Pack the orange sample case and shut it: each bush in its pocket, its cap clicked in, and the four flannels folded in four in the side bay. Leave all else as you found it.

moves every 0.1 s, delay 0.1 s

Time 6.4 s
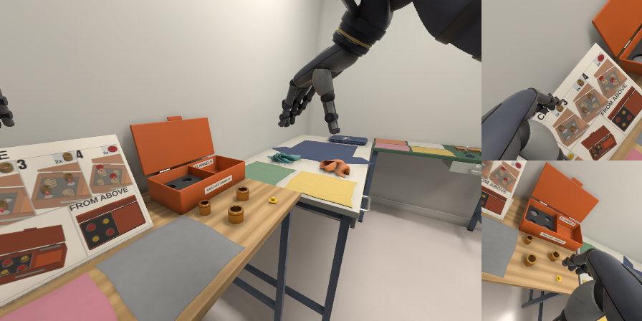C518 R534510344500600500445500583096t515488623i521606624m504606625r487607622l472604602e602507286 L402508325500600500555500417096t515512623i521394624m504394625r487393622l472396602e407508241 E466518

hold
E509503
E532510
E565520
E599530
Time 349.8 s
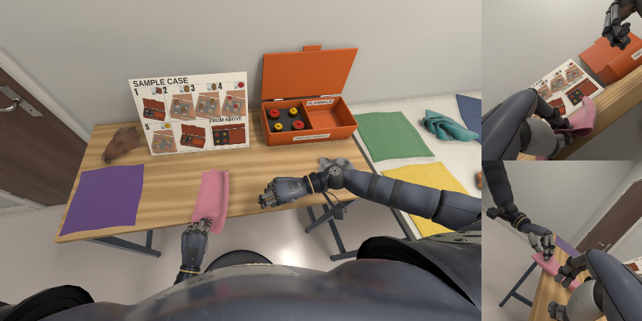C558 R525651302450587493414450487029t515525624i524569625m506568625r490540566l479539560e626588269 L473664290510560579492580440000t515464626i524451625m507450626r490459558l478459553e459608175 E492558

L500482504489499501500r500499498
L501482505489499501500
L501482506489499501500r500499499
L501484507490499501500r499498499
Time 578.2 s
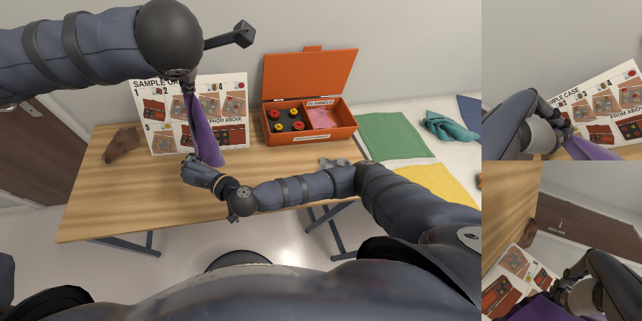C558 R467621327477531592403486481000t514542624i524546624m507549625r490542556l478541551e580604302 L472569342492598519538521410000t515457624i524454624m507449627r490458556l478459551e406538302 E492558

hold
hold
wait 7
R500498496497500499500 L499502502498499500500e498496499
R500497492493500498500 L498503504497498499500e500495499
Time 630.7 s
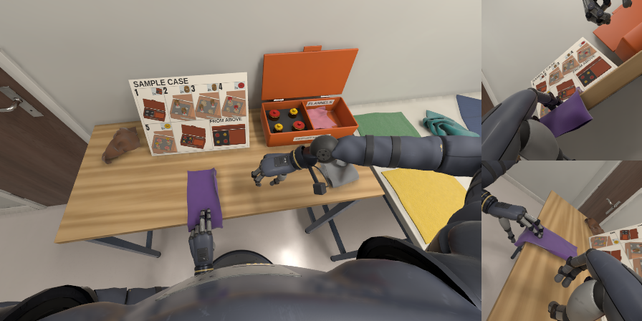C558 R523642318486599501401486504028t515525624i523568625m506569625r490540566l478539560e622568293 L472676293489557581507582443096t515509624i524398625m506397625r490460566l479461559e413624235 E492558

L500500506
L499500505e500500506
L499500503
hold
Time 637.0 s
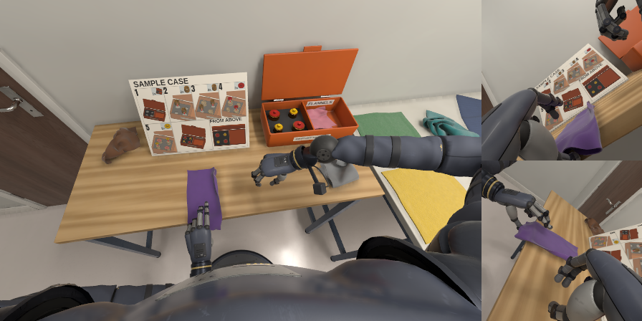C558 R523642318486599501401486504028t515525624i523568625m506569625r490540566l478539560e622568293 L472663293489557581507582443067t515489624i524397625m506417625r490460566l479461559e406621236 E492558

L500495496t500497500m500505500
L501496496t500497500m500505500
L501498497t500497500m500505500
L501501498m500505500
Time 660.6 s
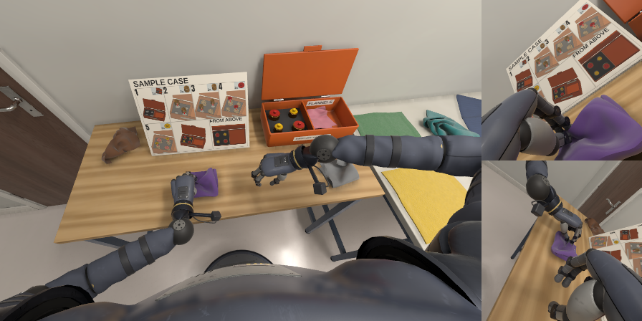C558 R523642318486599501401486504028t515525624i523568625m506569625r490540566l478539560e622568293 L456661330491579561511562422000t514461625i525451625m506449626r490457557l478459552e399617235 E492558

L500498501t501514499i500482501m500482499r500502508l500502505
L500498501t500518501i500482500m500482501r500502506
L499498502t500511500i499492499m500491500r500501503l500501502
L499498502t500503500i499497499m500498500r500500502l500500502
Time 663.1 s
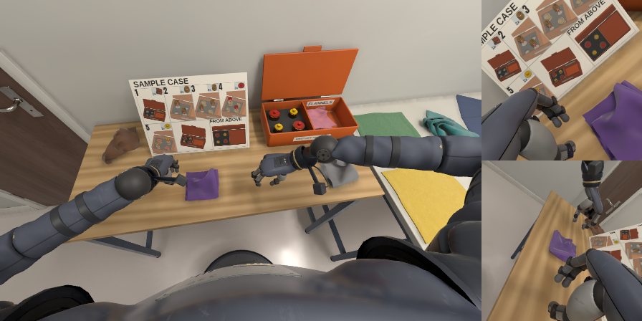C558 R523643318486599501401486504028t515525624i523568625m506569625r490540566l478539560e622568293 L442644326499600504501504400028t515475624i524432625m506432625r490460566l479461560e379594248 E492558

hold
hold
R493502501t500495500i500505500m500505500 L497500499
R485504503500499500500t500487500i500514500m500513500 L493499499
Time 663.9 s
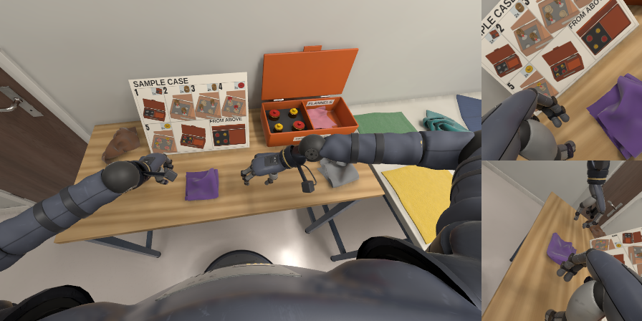C558 R513645320485599500401485501054t515512624i523582625m506581625r490540566l478539560e613572301 L437643325500600500499500400028t515475624i524432625m506432625r490460566l479461560e376590246 E492558

R472506506500498501500 L488498497
R472507506500498501500 L489498498500501500500
R472507506500498501500 L488498498
R472507506501498501500 L487499498
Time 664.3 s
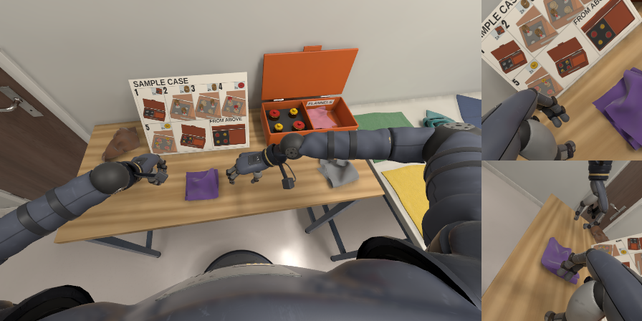C558 R501648323484599499401484498055t515512624i523582625m506582625r490540566l478539560e603577308 L432642324500600500498500400028t515475624i524432625m506432625r490460566l479461560e373586243 E492558

R472506506501498501500 L488499497
R472506506500498501500 L488498497500501500500
R473507506500498501500e474507511 L488498497
R473507506500498501500e474507510 L488498498
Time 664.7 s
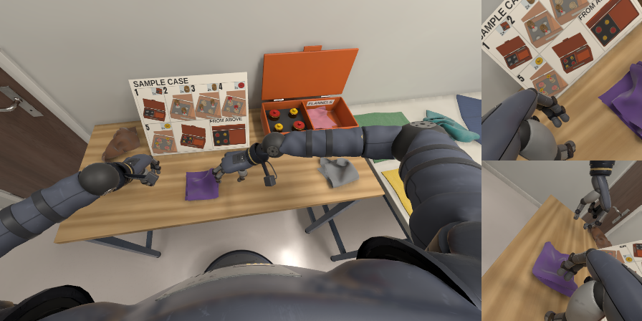C558 R489651325483598499402483495055t515511624i523582625m506582625r490540566l478539560e592581313 L427642323500600500497500400028t515475624i524432625m506432625r490460566l479461560e370581239 E492558

R473509506501498501500e474509508 L487499498500501500500
R475512505501498501500e475511505 L485499497
R483517503500499501500e481513501 L482499497500502500500
R491522501e487514497 L481499497500502500500
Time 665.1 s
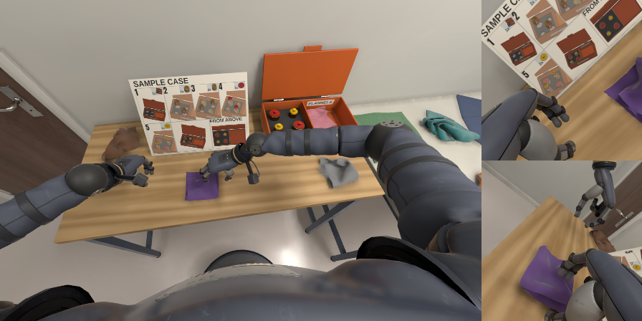C558 R478655328482598499402481492055t515511624i523582625m506582625r490540566l478539560e582586315 L421641322500600500496500400028t515475624i524432625m506432625r490460566l479461560e368576236 E492558

R496521500 L483500497500502500500
R498516500 L488499498
R500509500 L494500499500501500500
hold
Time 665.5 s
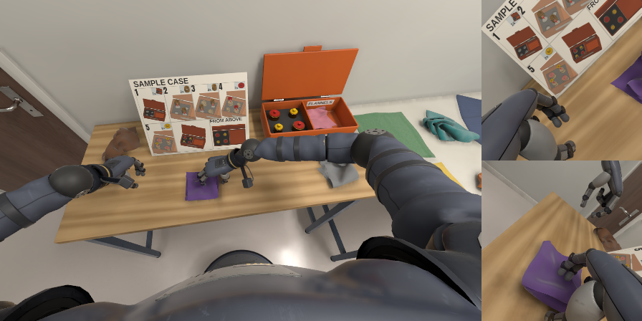C558 R476663328481598498402481492056t515511624i523582625m506582625r490540566l478539560e579590314 L414641321500600500493500400028t515475624i524432625m506432625r490460566l479461560e366571234 E492558

L500500500
hold
Rt500505500i500496500m500496500
R500502500t500506500i500495500m500495500
hold
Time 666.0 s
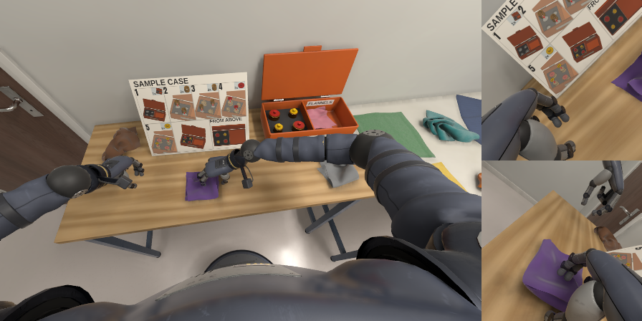C558 R476663328481598498402481492053t516513624i523580625m506580625r490540566l478539560e579590314 L414641321500600500493500400028t515475624i524432625m506432625r490460566l479461560e366571234 E492558

Ri500496500m500495500
Rt499504500i500496500m500495500
Ri500496500
Rt499504500i500496500m500495500
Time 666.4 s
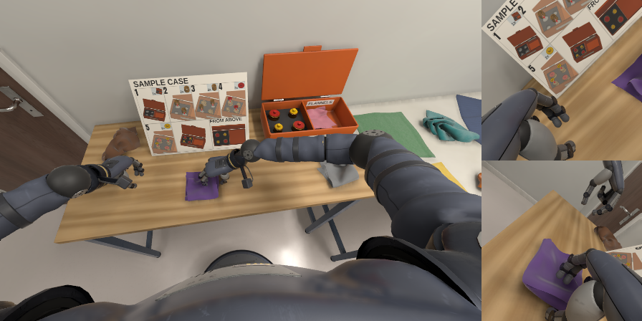C558 R476663328482598498402481492043t515517624i523575625m506574625r490540566l478539560e579590314 L414641321500600500493500400028t515475624i524432625m506432625r490460566l479461560e366571234 E492558

Rt500504500i500496500m500496500
Rt500504500i500496500m500495500
Rt500504500i500497500m500495500
Rt500504500i500497500m500496500
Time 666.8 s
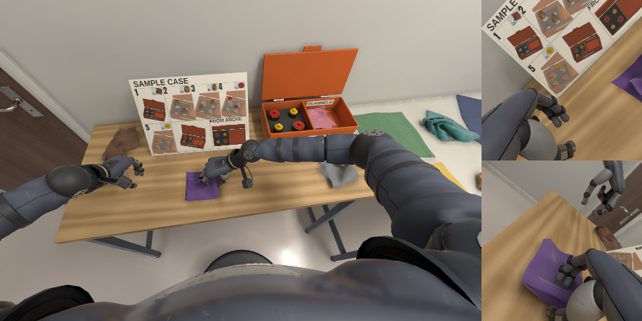C558 R476663328481598499402481492034t515520624i523570625m506568625r490540566l478539560e579590314 L414641321500600500493500400028t515475624i524432625m506432625r490460566l479461560e366571234 E492558

Rt500504500i500497500m500495500
Rt500504500i500497500m500495500
Rt500504500i500497500
Rt500504500i500497500m500495500
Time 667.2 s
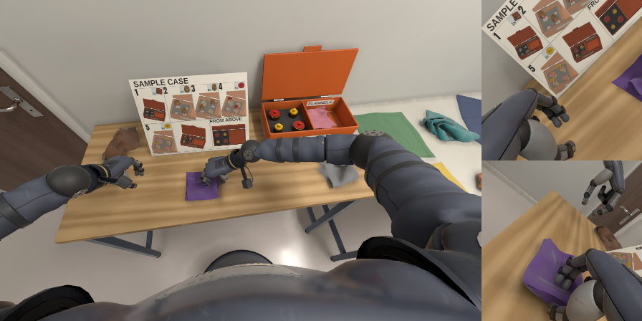C558 R476663328481598498402481492025t515524624i523567625m506562625r490540566l478539560e579590314 L414641321500600500493500400028t515475624i524432625m506432625r490460566l479461560e366571233 E492558

Rt500504500i500497500m500495500
Rt500504500i500497500m500495500
Rt500504500i500497500m500495500
Rt500504500i500497500m500495500
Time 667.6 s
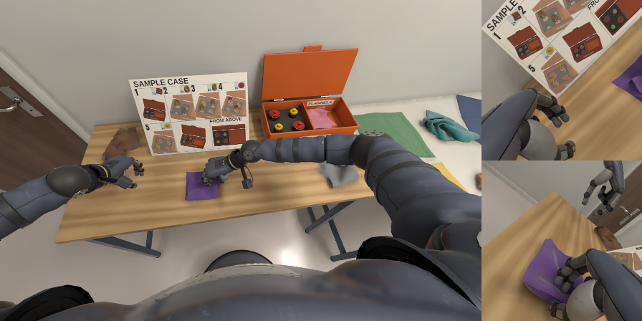C558 R476664328481598498402481492017t515528624i523563625m506557625r490540566l478539560e579590314 L414641321500600500493500400028t515475624i524432625m506432625r490460566l479461560e366571233 E492558

Rt500504500i500497500m500495500
Rt500505500i500496500m500494499
Rt500505500m500494499
Rt500505500i500496500m500494500
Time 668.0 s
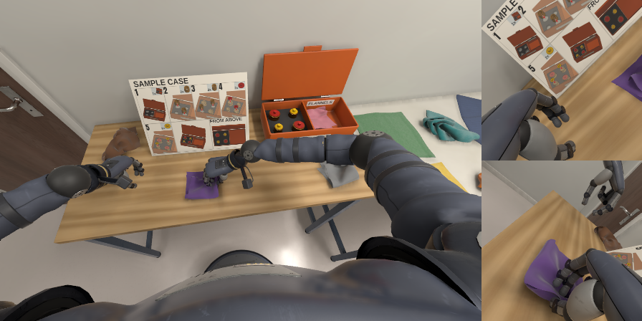C558 R476663328481598498402481492008t515533624i523559625m506551625r490540566l478539560e579590314 L414641321500600500493500400028t515475624i524432625m506432625r490460566l479461560e366571233 E492558

Rt500506500i500496500
Rt500507499i500496500
Rt500508499i500496500
Rt500504499i500496500m499497498
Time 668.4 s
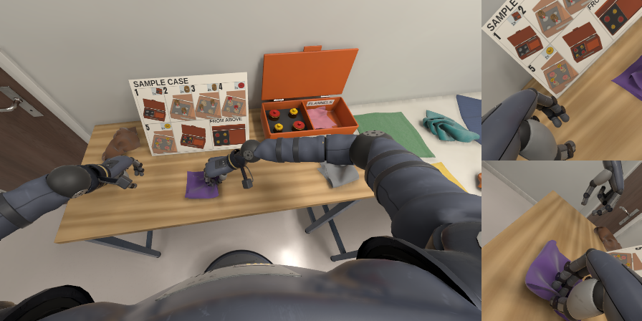C558 R476663328481598498402481492003t515535625i524555625m507550627r490540566l478539560e579590314 L414641321500600500493500400028t515475624i524432625m506432625r490460566l479461560e366571234 E492558

Ri500496500
Ri500495500
Ri500494499
Rt500510497i499497498m500495497
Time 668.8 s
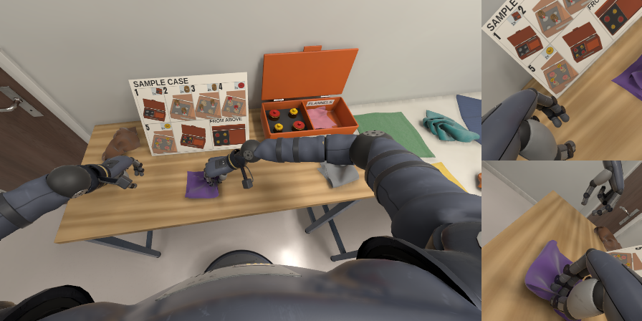C558 R476663328481598498402481492001t515534625i524551626m506550627r490540566l478539560e579590314 L414641321500600500493500400028t515475624i524432625m506432625r490460566l479461560e366571234 E492558

Rt502523492i497491496m499489494r500500498l501500498
Rt504535484i495486493m498483490r500500497
Rt505539481i495485492m497481488l501500497
Rt505539481r500500497l501500497
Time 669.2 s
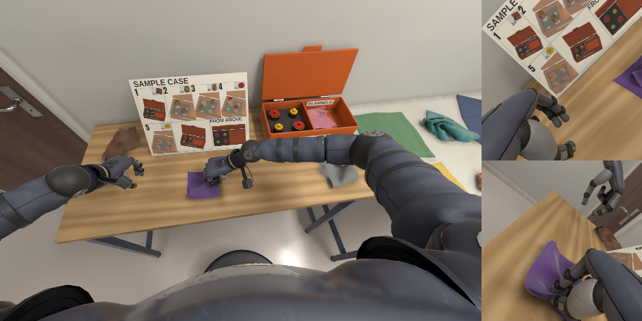C558 R476663328481598498402481492000t515535625i524547624m507549626r490540564l479539558e579590314 L414641321500600500493500400028t515475624i524432625m506432625r490460566l479461560e366571234 E492558

Rr500500497
Rr500500497l500500498
R499501500r500500497l500500498
Rl500500498
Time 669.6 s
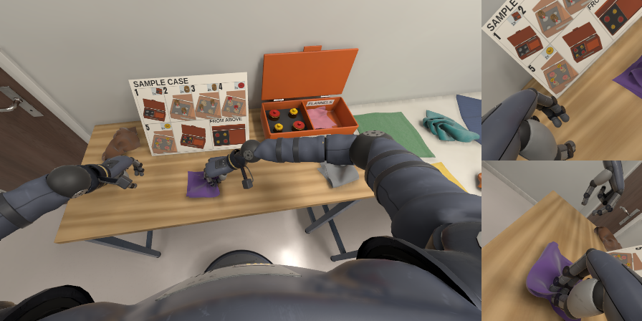C558 R476663328481598498402481492000t515538625i525549625m506549626r490540560l479539555e579590314 L414641321500600500493500400028t515475624i524432625m506432625r490460566l479461560e366571234 E492558

Rr500501497l500501498
Rl500501498
R499502500l500501498
Rr499501499
Rl500501499
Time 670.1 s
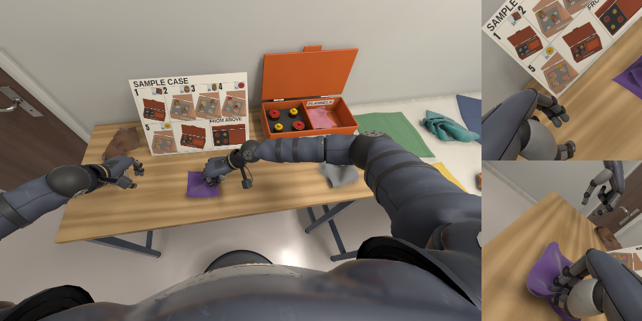C558 R476664328481598498402481492000t515538625i525549625m506549626r490541557l478541552e579590314 L414641321500600500493500400028t515475624i524432625m506432625r490460566l479461560e366571234 E492558

Rr500501499
Rr500501499l500501499
hold
R499502500r500501499
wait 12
R498496500
R497489499500500499500
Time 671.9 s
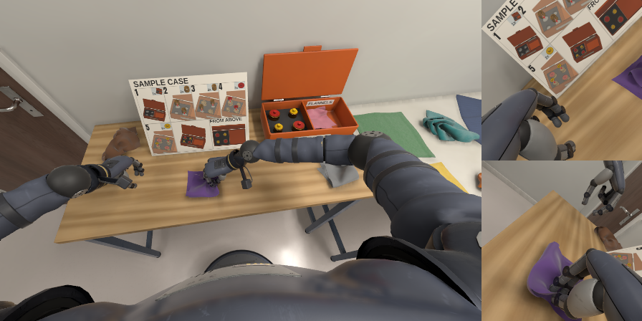C558 R475663328481598498402481492000t515538625i525549625m506549626r490543556l478542551e578590314 L414641321500600500493500400028t515475624i524432625m506432625r490460566l479461560e366571234 E492558

R495483499501500498500
R494479499501500497500
R495477498500500496500
R496476499500501496500e497481510
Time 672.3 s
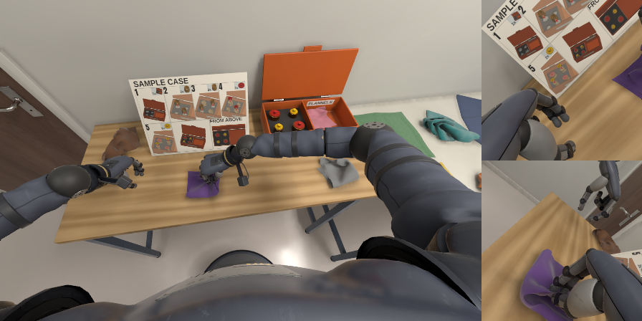C558 R473655327485599499401485492000t515538625i525549625m506549626r490543556l478542551e577584318 L414641321500600500493500400028t515475624i524432625m506432625r490460566l479461560e366571233 E492558

R498477499500502496500e498481509 L500500500
R499477499500503496500
R500477499500504495500
R501476499500504495500
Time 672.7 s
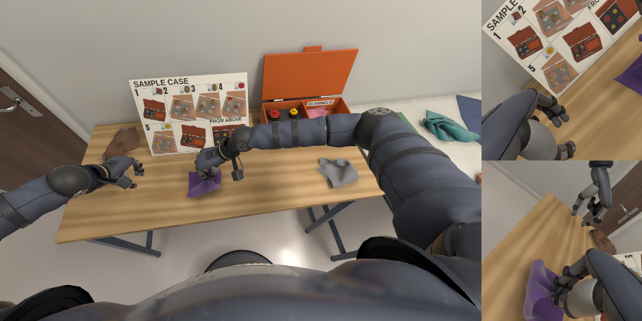C558 R473645327491600500400491496000t515538625i525549625m506549626r490543556l478542551e577577321 L414641321500600500493500400028t515475624i524432625m506432625r490460566l479461560e366571233 E492558

R501477499500504495500
R501478499500504495500
R500480499500504496500
R500483499500503497500
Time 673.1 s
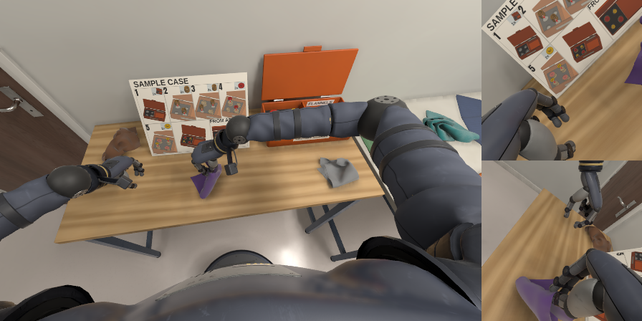C558 R474636327498600500400498502000t515538625i525549625m506549626r490543556l478542551e576572323 L414641321500600500493500400028t515475624i524432625m506432625r490460566l479461560e366571233 E492558

R501491500
R500497500500500499500
hold
hold
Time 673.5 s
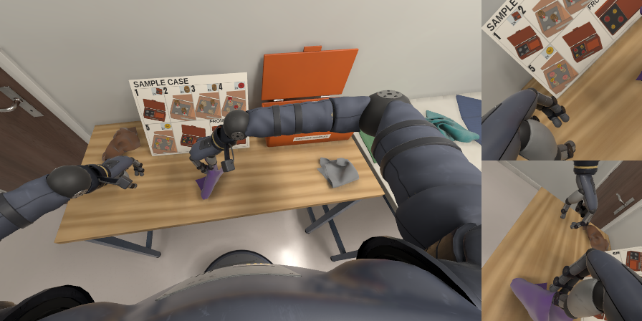C558 R474634327500600500400500504000t515538625i525549625m506549626r490543556l478542551e576570323 L414641321500600500493500400028t515475624i524432625m506432625r490460566l479461560e366571233 E492558

hold
hold
hold
hold
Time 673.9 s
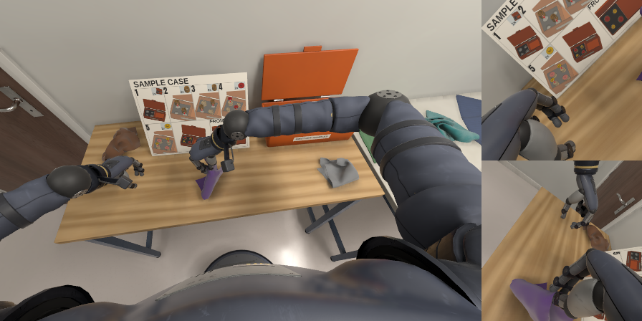C558 R474634327500600500400500503000t515538625i525549625m506549626r490543556l478542551e576570323 L414641321500600500493500400028t515475624i524432625m506432625r490460566l479461560e366571233 E492558

hold
hold
hold
hold
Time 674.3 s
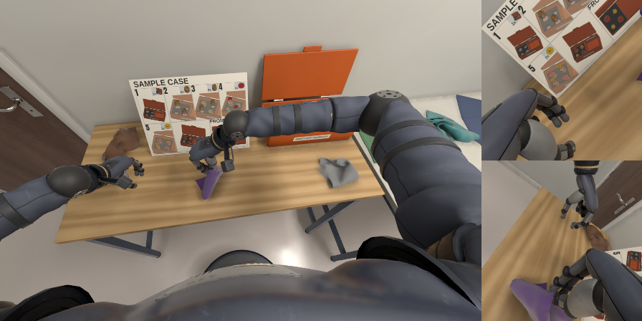C558 R474634327500600500400500503000t515538625i525549625m506549626r490543556l478542551e576570323 L414641321500600500493500400028t515475624i524432625m506432625r490460566l479461560e366571233 E492558

R505505500500498503500
R509510501500494506500
R511514501499492508500
R511515502499491509500
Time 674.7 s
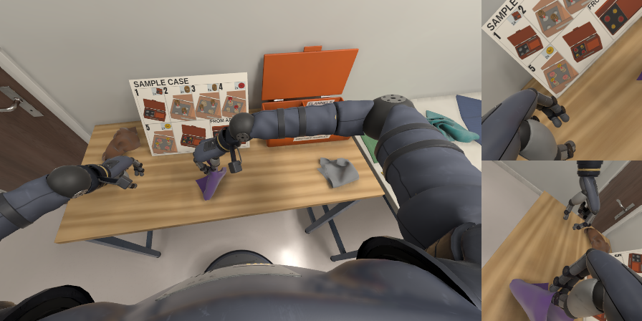C558 R476637327493600500400493496000t515538625i525549625m506549626r490543556l478542551e581573321 L414641321500600500493500400028t515475624i524432625m506432625r490460566l479461560e366571234 E492558

R511516502499492509500
R510516503500493508500
R510516504500493508500
R509516503499493508500
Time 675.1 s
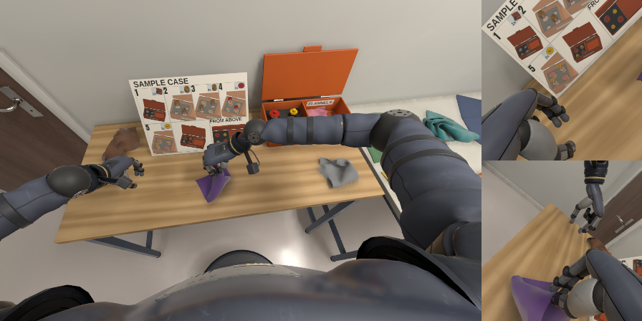C558 R480644328481598497403481485000t515538625i525549625m506549626r490543556l478542551e586580316 L414641321500600500493500400028t515475624i524432625m506432625r490460566l479461560e366571233 E492558

R509516503499494507500
R507514503499495506500
R504508502
R501503500500499501500
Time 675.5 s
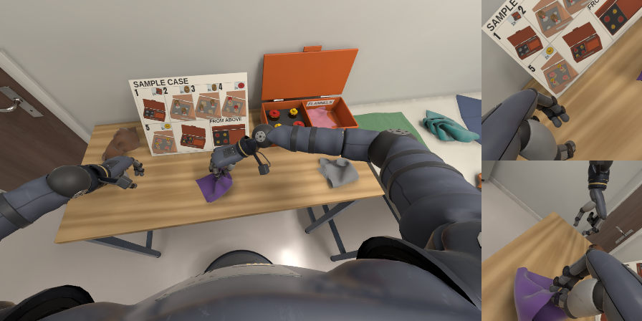C558 R483650329473596494406472479000t515538625i525549625m506549626r490543556l478542551e588588312 L414641321500600500493500400028t515475624i524432625m506432625r490460566l479461560e366571233 E492558

hold
hold
hold
L502500501500504500500
L504500501501508499500
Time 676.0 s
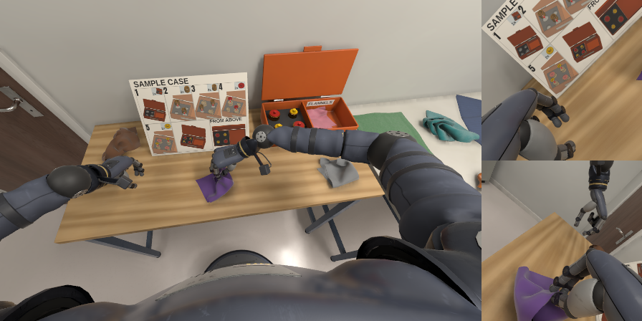C558 R483650329473596494406472479000t515538625i525549625m506549626r490543556l478542551e588588312 L414641321500600500492500400028t515475624i524432625m506432625r490460566l479461560e366571234 E492558

L506500501501512498500
L508501501501514499500
L509501502502516499500
L509500502502517498500
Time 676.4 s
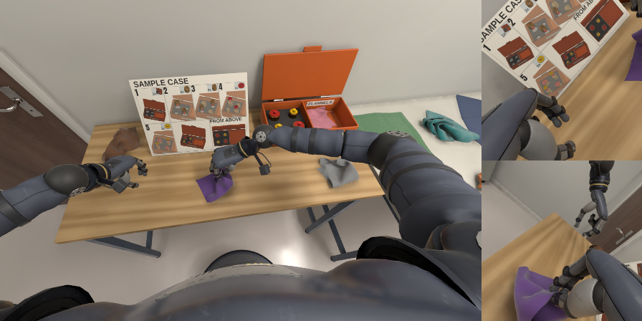C558 R483650329473596494406472479000t515538625i525549625m506549626r490543556l478542551e588588312 L417642322501600502474502403028t515475624i524432625m506432625r490460566l479461560e366571234 E492558

L509500502501517498500
L509500502502517498500
L510501502502518498500
L509501502502518498500
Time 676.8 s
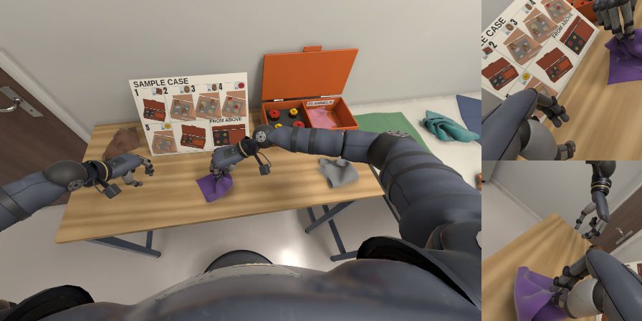C558 R483650329473596494406472479000t515538625i525549625m506549626r490543556l478542551e588588312 L421642322505600503451505413028t515475624i524432625m506432625r490460566l479461560e366570236 E492558

L509500502502517498500
L509500503502517499500
L509501502501518499500
L509501502501518498500
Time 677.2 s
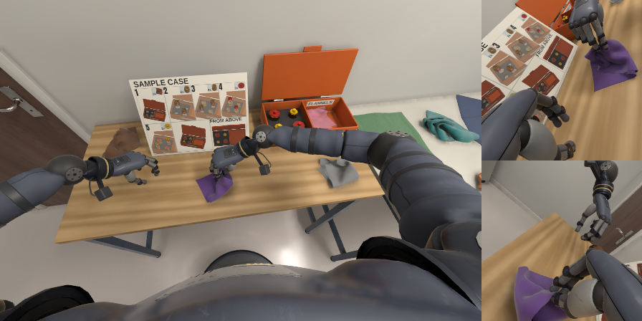C558 R483650329473596494406472479000t515538625i525549625m506549626r490543556l478542551e588588312 L425642324508600504430509429028t515475624i524432625m506432625r490460566l479461560e367573240 E492558

L509500503502517498500
L509500502502517498500
L509500502502518498500
L509500502502518498500
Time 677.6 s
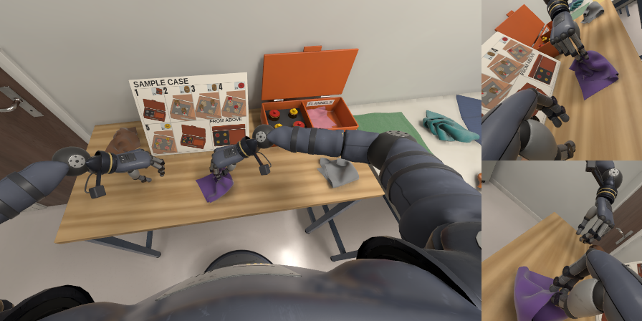C558 R483650329473596494406472479000t515538625i525549625m506549626r490543556l478542551e588588312 L429642325512599504415512449028t515475624i524432625m506432625r490460566l479461560e369577245 E492558

L510501503502517499500
L510501503502517499500e507508517
Re500497502 L509500503501516499500
L507500502501515499500
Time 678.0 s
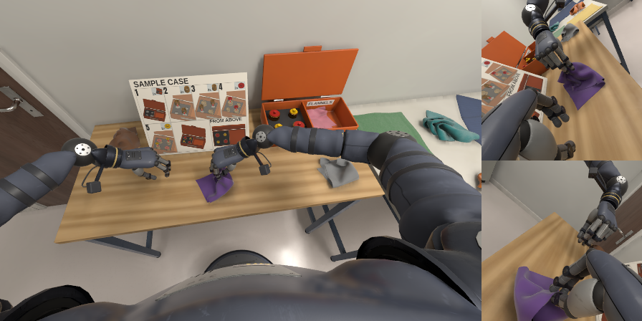C558 R483650329473596494406472479000t515538625i525549625m506549626r490543556l478542551e588587312 L433642326515599503405515473028t515475624i524432625m506432625r490460566l479461560e372581251 E492558

L507501501501513499500
L505500501501510499500
L503500501500506499500
L501500500500502500500
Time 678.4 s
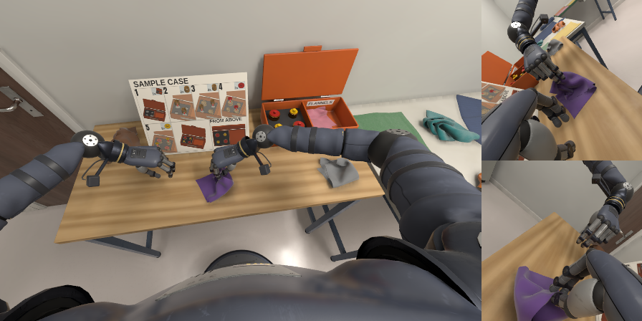C558 R483650329473596494406472479000t515538625i525549625m506549626r490543556l478542551e588587312 L436642326517598502402517490028t515475624i524432625m506432625r490460566l479461560e375583255 E492558

L500500500
hold
R500499500
R498494500499499504500
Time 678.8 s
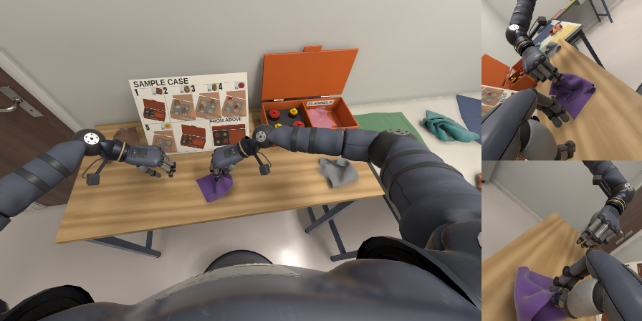C558 R483649329473596494406472479000t515538625i525549625m506549626r490543556l478542551e588587312 L436642326517599502402517490028t515475624i524432625m506432625r490460566l479461560e375583256 E492558

R495489500498499508500
R493487499497500511500
R492484500497500512500
R491483500497500513500
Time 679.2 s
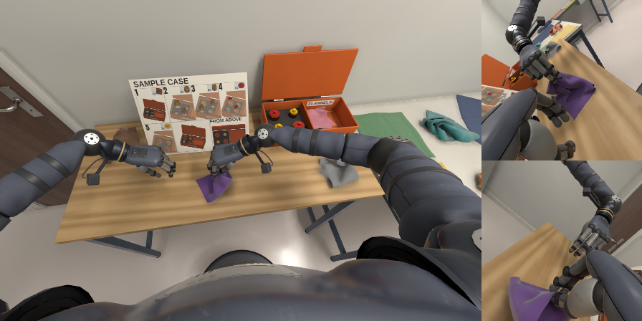C558 R479644329460591491411459480000t515538625i525549625m506549626r490543556l478542551e589592309 L436642326517599502402517490028t515475624i524432625m506432625r490460566l479461560e375583256 E492558

R490483500497500514500
R490484500497500515500
R491485500497500515500
R491486500496500516500
